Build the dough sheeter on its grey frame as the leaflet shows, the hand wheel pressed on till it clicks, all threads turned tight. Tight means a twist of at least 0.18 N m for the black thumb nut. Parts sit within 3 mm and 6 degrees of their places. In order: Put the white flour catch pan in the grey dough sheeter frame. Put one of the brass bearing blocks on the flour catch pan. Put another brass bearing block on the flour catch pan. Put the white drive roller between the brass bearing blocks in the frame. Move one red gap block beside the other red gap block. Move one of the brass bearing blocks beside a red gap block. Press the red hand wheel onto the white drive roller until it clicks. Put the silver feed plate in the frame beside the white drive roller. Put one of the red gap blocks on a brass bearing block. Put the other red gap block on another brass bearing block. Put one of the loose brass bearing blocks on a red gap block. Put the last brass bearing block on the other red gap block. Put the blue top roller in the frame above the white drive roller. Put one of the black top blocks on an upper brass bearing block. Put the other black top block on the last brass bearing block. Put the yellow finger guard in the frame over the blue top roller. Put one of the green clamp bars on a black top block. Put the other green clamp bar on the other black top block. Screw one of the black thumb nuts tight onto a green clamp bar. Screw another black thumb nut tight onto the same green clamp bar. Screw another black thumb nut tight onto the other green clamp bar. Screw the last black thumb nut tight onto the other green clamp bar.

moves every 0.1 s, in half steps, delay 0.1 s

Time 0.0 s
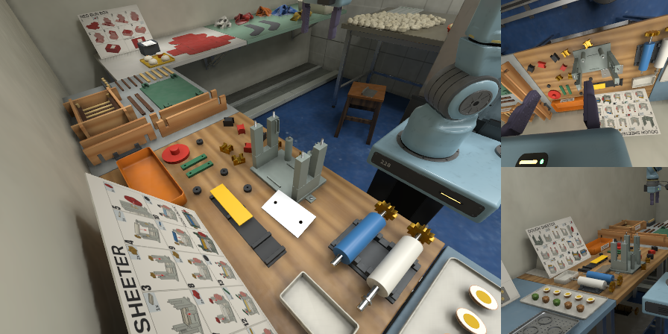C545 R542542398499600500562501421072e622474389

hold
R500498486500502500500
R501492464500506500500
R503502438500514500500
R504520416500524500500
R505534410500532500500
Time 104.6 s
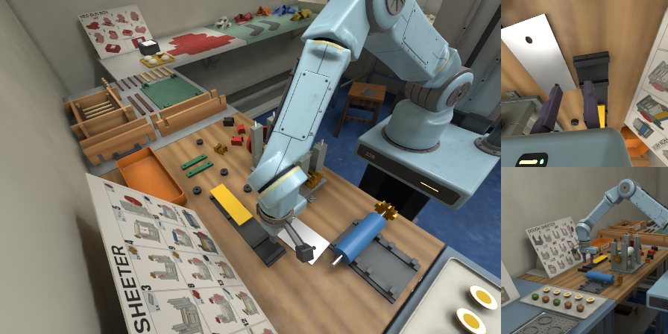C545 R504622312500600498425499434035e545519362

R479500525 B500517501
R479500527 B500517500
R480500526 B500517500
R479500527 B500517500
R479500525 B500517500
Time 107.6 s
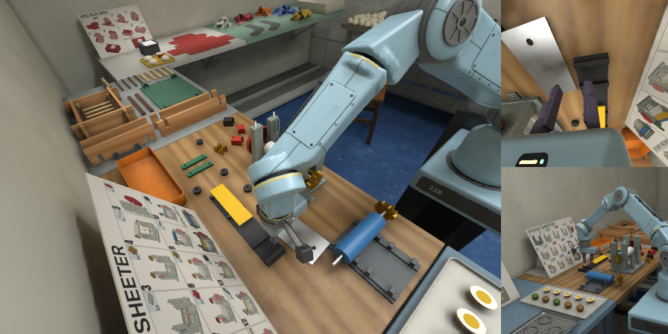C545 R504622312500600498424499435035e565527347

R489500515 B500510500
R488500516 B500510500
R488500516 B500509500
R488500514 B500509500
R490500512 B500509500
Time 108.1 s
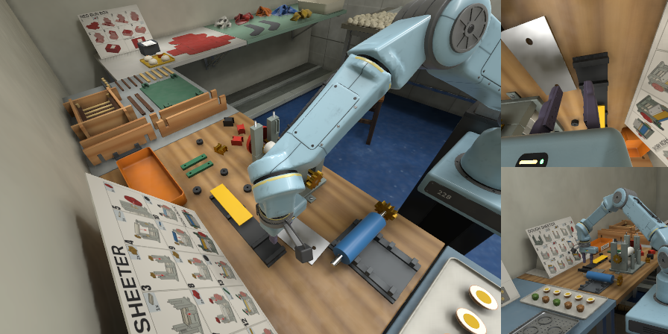C545 R504622312500600498424499435035e567528345

R491500511 B500508500
R490500512 B500508500
R490500512 B500508500
R491500511e494508511 B500507500
R491500511 B500507500
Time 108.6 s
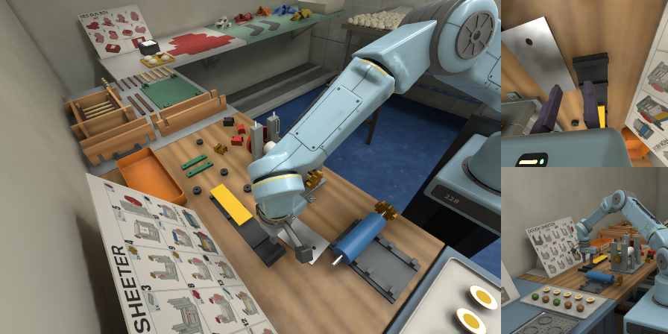C545 R504622312500600498424499435035e568529343

R491500511 B500506500
R493500507 B500506500
R494500508 B500505501
R494502508 B500505500
R494500505 B500505500
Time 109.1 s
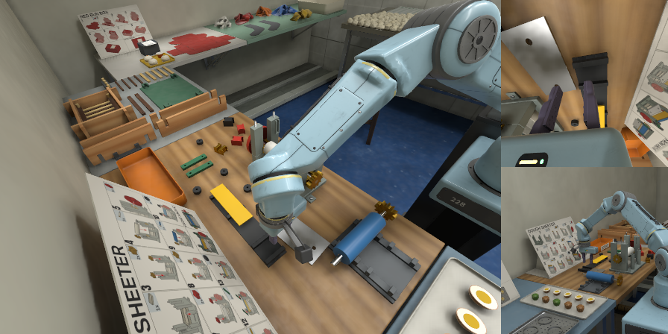C545 R504622312500600498424499434035e570531342

R494500508 B500505500
R495500507 B500504500
R495500507 B500503500
R496500504 B500503500
R496500504 B500503500
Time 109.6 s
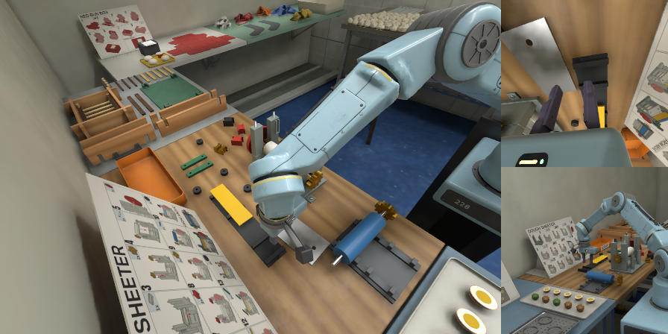C545 R504622312500600498424499434035e571532341

R497500503 B500503500
R497500503
B500501500
R499500501
R500500503 B500501500
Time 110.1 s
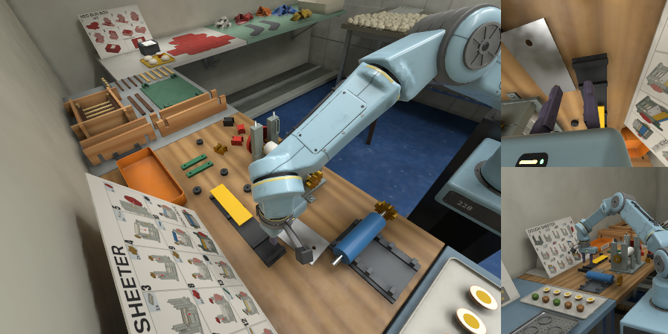C545 R504622312500600498424499435035e571532341

hold
hold
hold
E499500
R500500500 E486500
E460500
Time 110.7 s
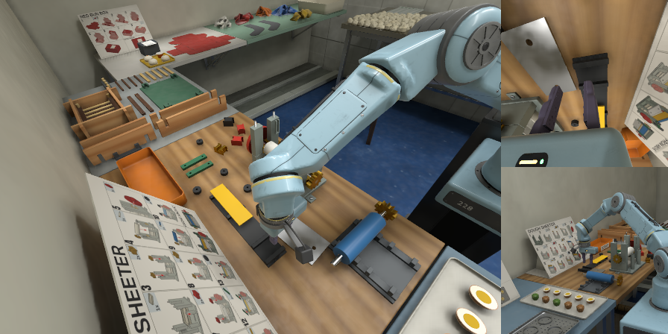C545 R504622312500600498424499435035e571532341

E426500
E395500
E373500
E362500
E365500
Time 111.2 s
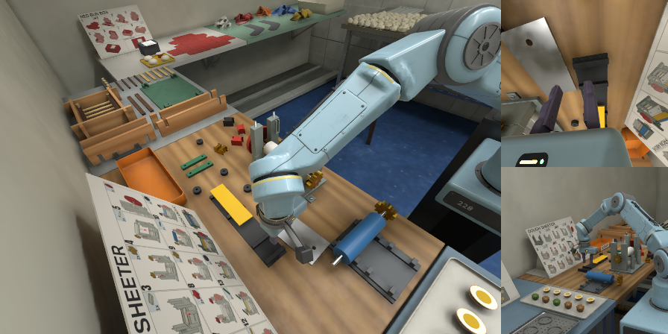C545 R504622312500600498424499435035e571532341

E382500
E411500
E447500
hold
hold
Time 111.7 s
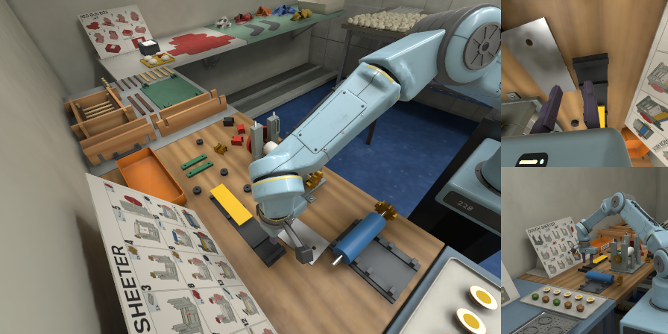C545 R504622312500600498424499435035e571532341

hold
hold
hold
hold
R509502484
R518504466
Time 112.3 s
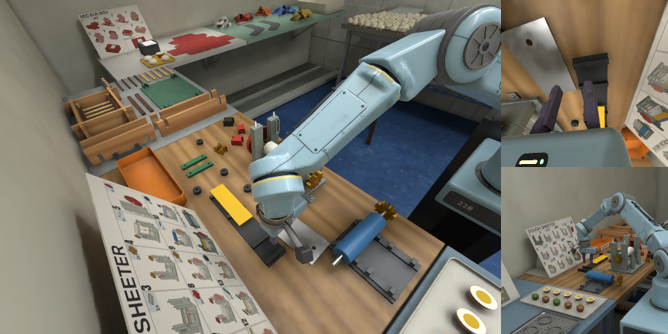C545 R505622312500600498424499435035e571532341

R521506453
R523512452502500500500
R521522455
R520530457
R514538471500502502500
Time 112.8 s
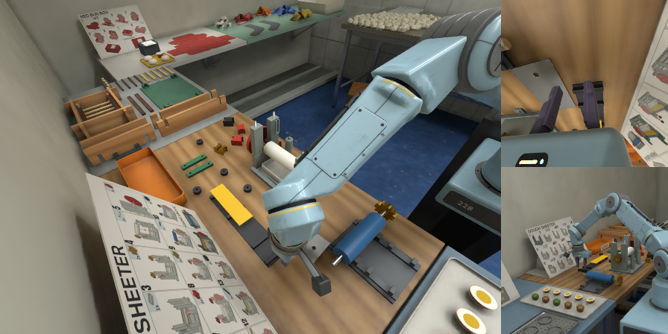C545 R510626299500600499424500435035e572532333

R509540482
R504532491
R502522498
R500510500
R500504500502500500500
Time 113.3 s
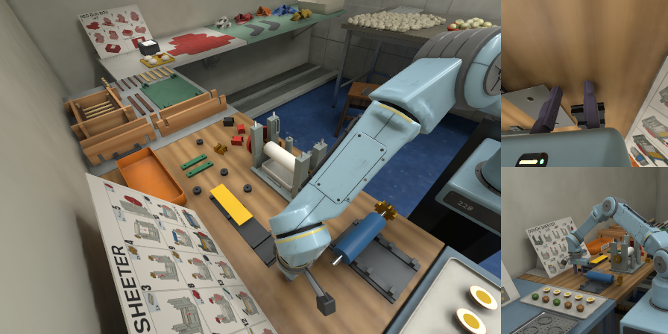C545 R512634296499600499424499435035e571536329

hold
hold
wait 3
R498500502
hold
hold
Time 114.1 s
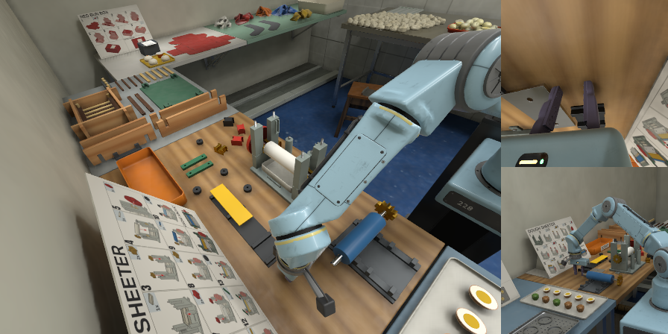C545 R512634296500600500424500435035e571536329

hold
R505500513
R510500529
R513500536e502484532
R515500536
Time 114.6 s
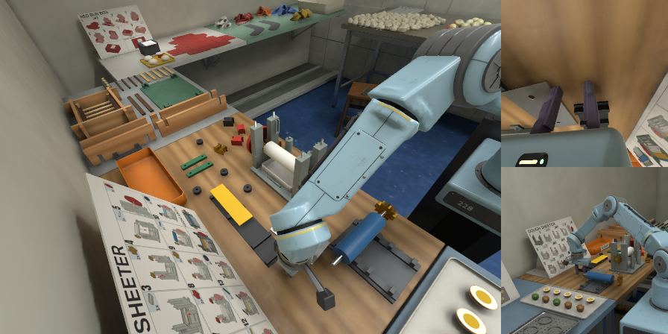C545 R513635299500600500424500435034e571535331

R518500537
R521498534
R525498534
R528500529
R532500526
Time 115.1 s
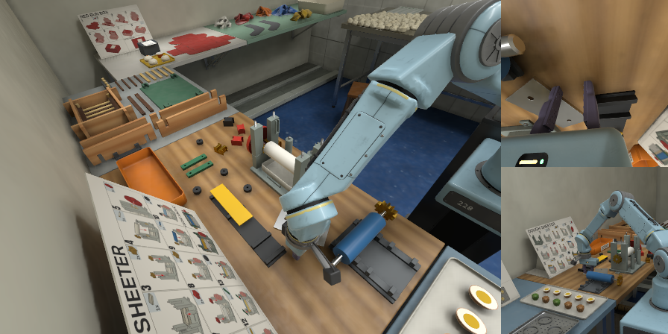C545 R518634309499600500424499435034e573529338

R533500524
R533500524
R532500526
R529500525
R525500521
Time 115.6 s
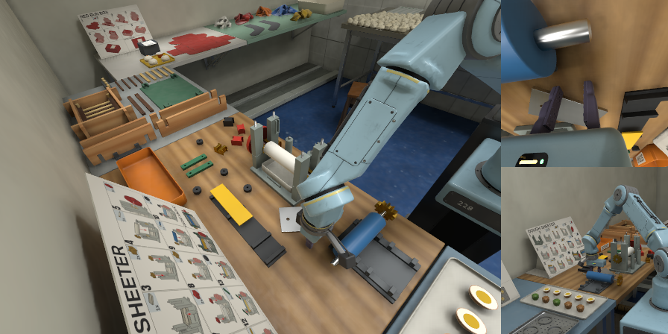C545 R527634315499600500424499435034e576523342

R515500511
hold
hold
hold
R497488495
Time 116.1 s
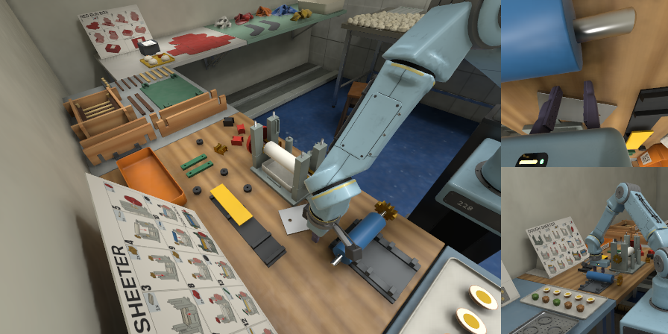C545 R531634318499600500424500435035e578520344

R490474492500500500478
R474464501500502500500
R454464515500504500500
R438478519500506500500e486522521
R432494516e477538517
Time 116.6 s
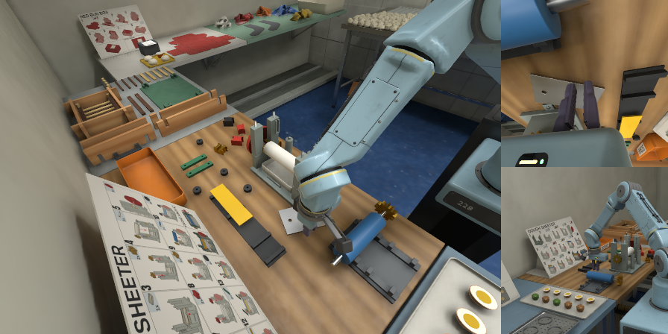C545 R523627319499600500422499437013e578519345

R437502511500504500500
R447504503
R471504500
R490502500
hold
